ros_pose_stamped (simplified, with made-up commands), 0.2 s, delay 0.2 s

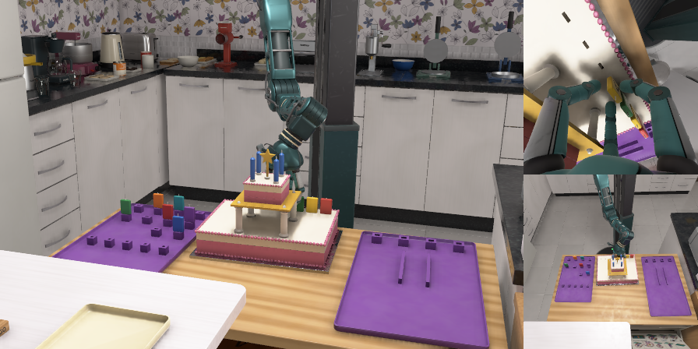R 96 390 100, -3 -5 -100, -99 -11 3, 35, tips 0 -26 153, 22 12 152, -23 13 153. Base. Camera 347 1959 653, -11 -95 -29, -99 12 1
pose: {position: {x: 0.0956, y: 0.3903, z: 0.0998}, orientation: {x: 0.745, y: -0.666, z: 0.006, w: 0.028}}
gripper: {position: 0.0351}
thumb: {thumb_x: 0.0000, thumb_y: -0.0262, thumb_z: 0.1532}
index: {index_x: 0.0216, index_y: 0.0125, index_z: 0.1525}
middle: {middle_x: -0.0229, middle_y: 0.0132, middle_z: 0.1531}
base: {forward: 0.0000, left: 0.0000, turn_left: 0.000}

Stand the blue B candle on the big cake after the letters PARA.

pose: {position: {x: 0.0962, y: 0.3900, z: 0.1298}, orientation: {x: 0.748, y: -0.663, z: 0.006, w: 0.027}}
gripper: {position: 0.0327}
thumb: {thumb_x: 0.0000, thumb_y: -0.0249, thumb_z: 0.1527}
index: {index_x: 0.0214, index_y: 0.0128, index_z: 0.1520}
middle: {middle_x: -0.0216, middle_y: 0.0119, middle_z: 0.1524}
